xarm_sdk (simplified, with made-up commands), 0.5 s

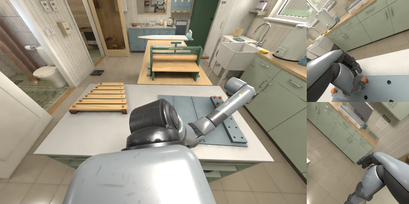R 586 -68 339, 0 0 -100, 100 0 0, 96, tips 17 -13 122, 29 106 123, 6 107 125, -18 107 121. L 631 483 84, 1 0 -100, -93 -36 -1, 22, tips 17 -28 124, 25 -66 125, 6 -66 125, -13 -40 67. Base. Head 83 45. Camera 60 81 588, 8 71 -70, 99 -12 0
right.set_servo_cartesian([585.7, -68.4, 339.2, -179.9, 0.0, 90.0])
right.set_gripper_position(850)
right.move_thumb(16.8, -12.7, 121.9)
right.move_index(29.1, 106.0, 123.5)
right.move_middle(5.6, 107.0, 124.6)
right.move_ring(-18.0, 106.8, 121.1)
left.set_servo_cartesian([630.6, 483.4, 83.5, -179.6, -0.2, -68.8])
left.set_gripper_position(196)
left.move_thumb(16.6, -27.6, 123.8)
left.move_index(25.3, -66.5, 124.6)
left.move_middle(5.6, -65.9, 124.5)
left.move_ring(-13.1, -40.3, 66.7)
base.move(0.0, 0.0, 0.0)
head.move(83.1, 44.7)

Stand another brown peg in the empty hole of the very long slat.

right.set_servo_cartesian([585.5, -68.0, 339.6, -180.0, 0.0, 90.0])
right.move_index(29.1, 105.9, 123.5)
left.set_servo_cartesian([631.4, 481.1, 58.2, -179.5, -0.3, -68.8])
left.set_gripper_position(96)
left.move_thumb(16.6, -33.6, 123.8)
left.move_index(25.3, -61.5, 124.6)
left.move_middle(5.6, -60.9, 124.5)
left.move_ring(-13.2, -40.3, 66.8)
